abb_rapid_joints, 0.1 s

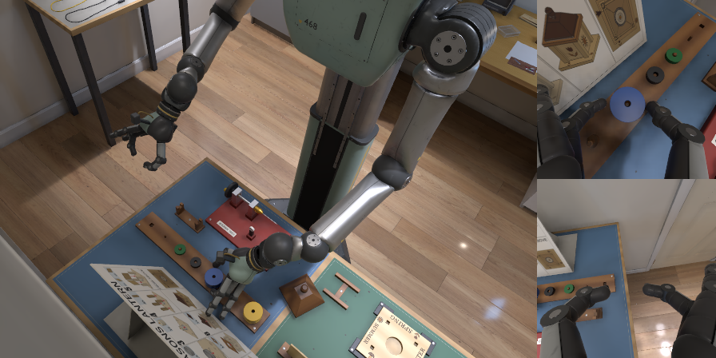R joints -19 36 -11 124 -4 -56 134, 497 -296 991, 71 -6 -71, -8 -100 -1, 41, tips 0 -31 129, 23 102 129, 0 29 130, -23 102 129. L joints 5 4 -9 78 -40 -41 88, 549 45 835, 41 -49 -77, -76 -65 0, 57, tips 0 38 145, 23 -102 129, 0 -37 146, -23 -100 132. Torso joints 925. Base. Camera 849 352 1847, -51 -33 -79, -64 77 9
T_ROB_R: MoveAbsJ [-19.4,36.3,-10.7,123.9,-4.1,-56.2,134.2], vmax, fine, tool0;
T_ROB_R: g_MoveTo 41.4;
T_ROB_R: Set_thumb [0.0,-30.6,128.9];
T_ROB_R: Set_index [23.0,102.3,129.1];
T_ROB_R: Set_middle [0.0,28.6,130.3];
T_ROB_R: Set_ring [-23.0,102.4,129.0];
T_ROB_L: MoveAbsJ [4.5,4.2,-9.4,78.2,-39.6,-40.6,88.1], vmax, fine, tool0;
T_ROB_L: g_MoveTo 57.4;
T_ROB_L: Set_thumb [0.0,38.4,144.7];
T_ROB_L: Set_index [23.0,-102.3,129.4];
T_ROB_L: Set_middle [0.0,-36.7,146.5];
T_ROB_L: Set_ring [-23.0,-99.7,131.7];
Set_torso [925.0];
Set_base [0.0,0.0,0.0];

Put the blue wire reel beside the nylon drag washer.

T_ROB_R: MoveAbsJ [-19.4,36.3,-10.7,123.9,-4.0,-56.2,134.2], vmax, fine, tool0;
T_ROB_R: g_MoveTo 41.6;
T_ROB_R: Set_thumb [0.0,-30.2,128.8];
T_ROB_R: Set_index [23.0,103.2,129.4];
T_ROB_R: Set_middle [0.0,29.1,130.5];
T_ROB_R: Set_ring [-23.0,103.3,129.2];
T_ROB_L: MoveAbsJ [4.9,4.0,-10.0,77.0,-38.5,-40.0,87.2], vmax, fine, tool0;
T_ROB_L: g_MoveTo 57.9;
T_ROB_L: Set_thumb [0.0,38.4,145.4];
T_ROB_L: Set_index [23.0,-102.2,129.5];
T_ROB_L: Set_middle [0.0,-37.3,147.0];
T_ROB_L: Set_ring [-23.0,-103.1,128.5];
Set_base [0.0,-0.1,0.0];
